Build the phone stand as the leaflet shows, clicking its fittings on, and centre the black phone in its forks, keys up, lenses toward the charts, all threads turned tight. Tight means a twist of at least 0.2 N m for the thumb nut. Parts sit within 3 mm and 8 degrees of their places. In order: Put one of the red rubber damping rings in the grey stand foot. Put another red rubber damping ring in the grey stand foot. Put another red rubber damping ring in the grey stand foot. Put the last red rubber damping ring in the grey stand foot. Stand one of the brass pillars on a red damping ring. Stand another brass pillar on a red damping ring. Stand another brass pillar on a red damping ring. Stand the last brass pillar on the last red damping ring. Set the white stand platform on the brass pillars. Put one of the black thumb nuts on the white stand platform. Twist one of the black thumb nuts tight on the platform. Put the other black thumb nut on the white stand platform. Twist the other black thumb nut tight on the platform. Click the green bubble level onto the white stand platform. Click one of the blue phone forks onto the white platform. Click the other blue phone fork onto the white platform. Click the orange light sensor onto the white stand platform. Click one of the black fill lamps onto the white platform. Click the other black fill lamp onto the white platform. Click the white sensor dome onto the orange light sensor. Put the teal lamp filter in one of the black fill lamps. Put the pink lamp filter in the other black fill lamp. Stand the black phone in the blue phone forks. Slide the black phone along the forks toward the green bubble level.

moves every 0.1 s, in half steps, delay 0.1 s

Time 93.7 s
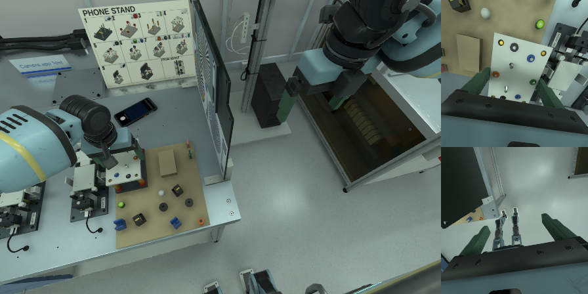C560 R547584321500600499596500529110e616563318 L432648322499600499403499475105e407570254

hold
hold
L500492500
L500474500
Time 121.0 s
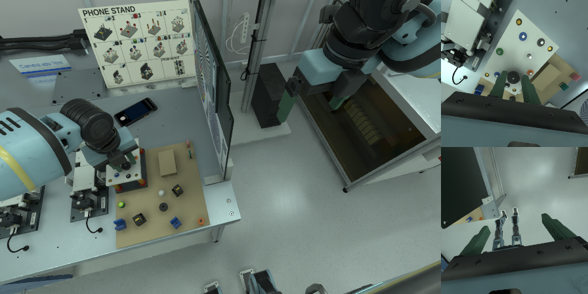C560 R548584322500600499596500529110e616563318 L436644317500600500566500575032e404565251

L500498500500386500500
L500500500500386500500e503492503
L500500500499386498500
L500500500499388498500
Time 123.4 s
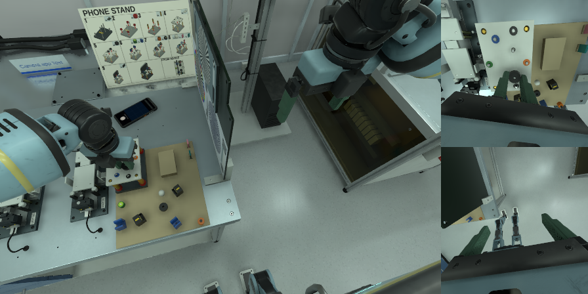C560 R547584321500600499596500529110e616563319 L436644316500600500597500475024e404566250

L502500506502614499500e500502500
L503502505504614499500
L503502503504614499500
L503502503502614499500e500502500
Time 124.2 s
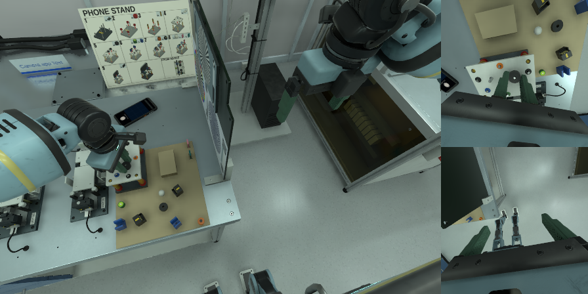C560 R547584321500600499596500529110e616563319 L436644316501600499463499407024e404568250

L504502501502614499500
L504502501502614499500e500502500
L504502501501614498500
L504500499499612498500e500500500
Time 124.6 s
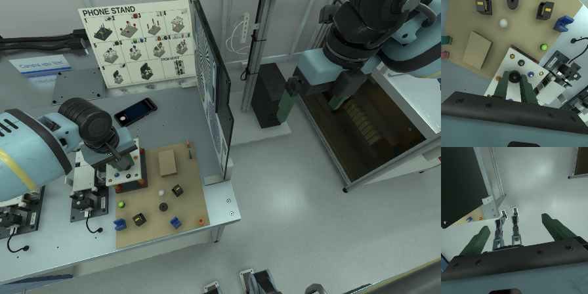C560 R547584321500600500596500529110e616563319 L436644317500600499406500466024e404568250

L502500499500600500500
L502502499500580500500
L502500499500546500500
hold
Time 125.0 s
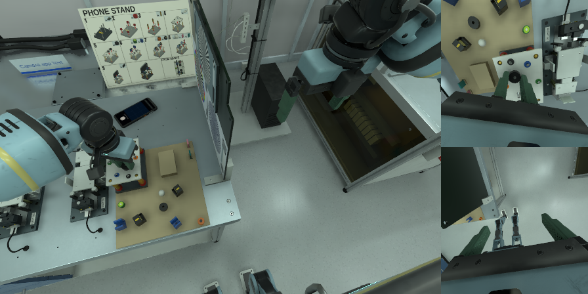C560 R547584321500600499596500529110e616563319 L436644317500600499403500523024e404569250

hold
hold
L502500499500500500514
L502500499500500500508
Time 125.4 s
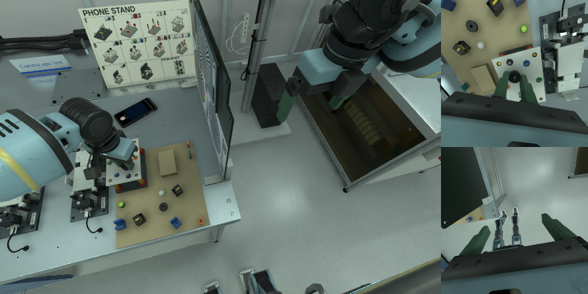C560 R547584322500600499596500529110e616563319 L436644316500600499403500524031e404569250

L500500500
hold
L498500501500482500500
L500500500500452500500e500494500
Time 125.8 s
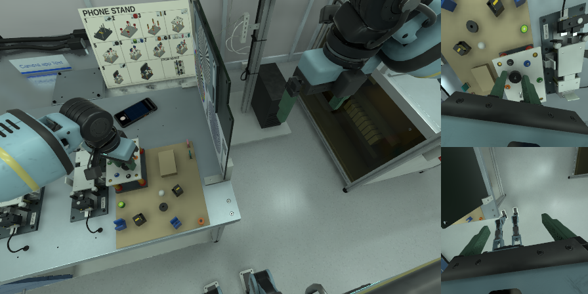C560 R547584321500600499596500529110e616563319 L436644316500600499402500519032e404569250

L500500500500424500500
L500500500499402498500
L500500500499390498500e499496498
L500500500500386500500
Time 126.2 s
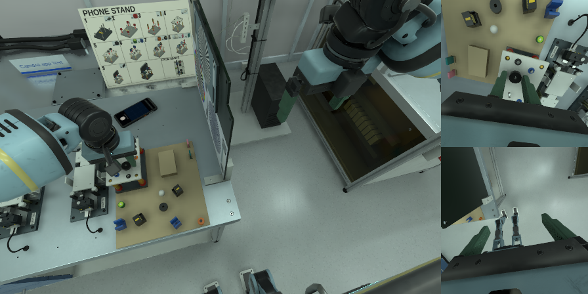C560 R548584321500600499596500529110e616563319 L436644316501600499412501453032e404569250

L500500500500386500500
L500502500499386498500e500496500
L500500500499384498500
L500498500498384499500
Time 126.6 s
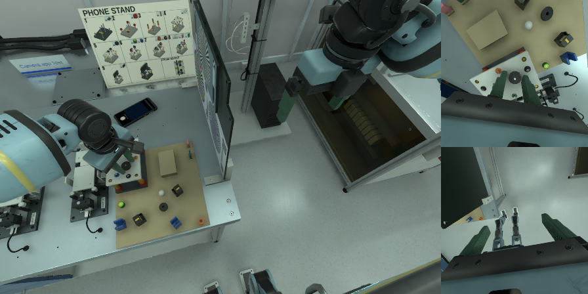C560 R547584321500600499596500529110e616563319 L436644317501600501477501403032e404568250

L500500500498386499500e501496502
L500500500500386500500
L500500500500386500500
L500500500499384498500e502494501
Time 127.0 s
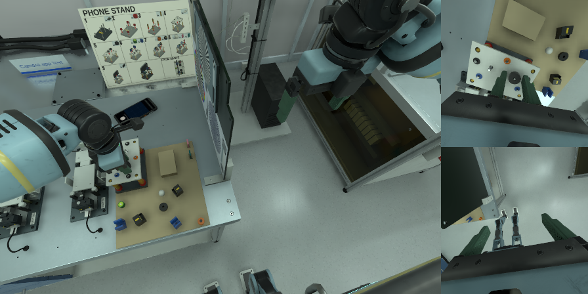C560 R548584322500600499596500529110e616563319 L437644317501600501558501419032e403567249

L500500500498386499500
L501498502498386501500
L500502500498386501500e503496503
L500500500499386498500
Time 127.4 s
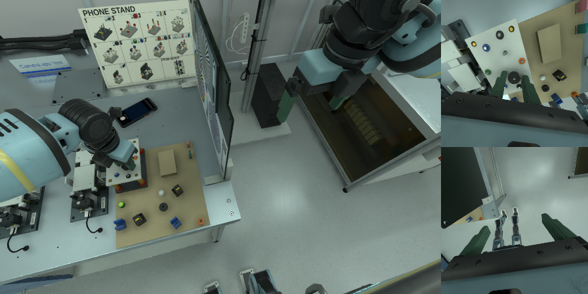C560 R547584322500600499596500529110e616563319 L436644317500600501600500490032e404566250

L500500500499386498500
L499500498500384500500e503492503
L500500500500394500500
L500498500500410500500
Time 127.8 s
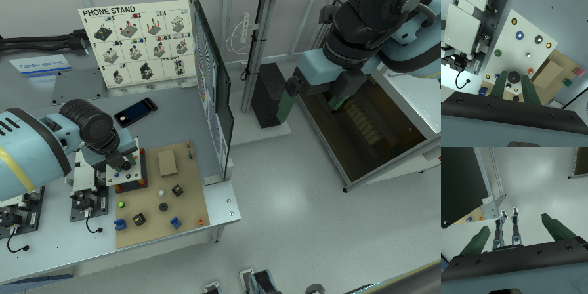C560 R547584321500600499596500529110e616563318 L436644317499600501575500566032e404565250

L500502500500436500481
L500500500500470500500
hold
hold
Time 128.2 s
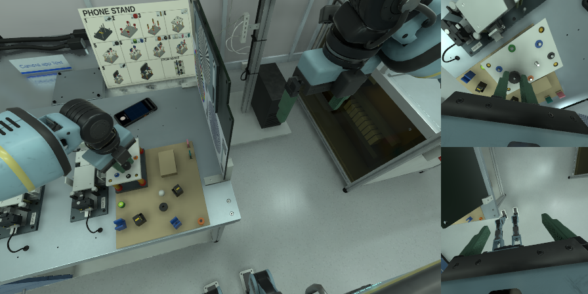C560 R547584321500600499596500529110e616563319 L436644316499600500552501585024e404565251

L501500502499508498500
L501500502500522500500
L502500501502548499500e500496500
L502500501502580499500
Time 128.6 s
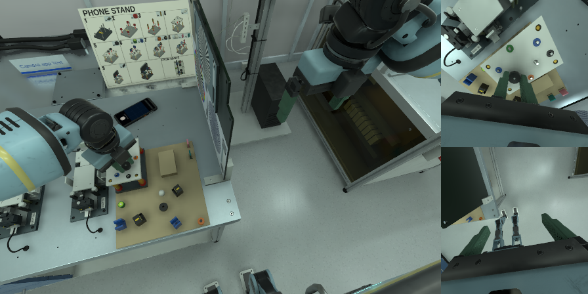C560 R547584321500600499596500529110e616563319 L436644316499600500566500575024e404565251

L502500501502602499500
L502500501502610499500e498504499
L502500501502612499500
L502500501502614499500
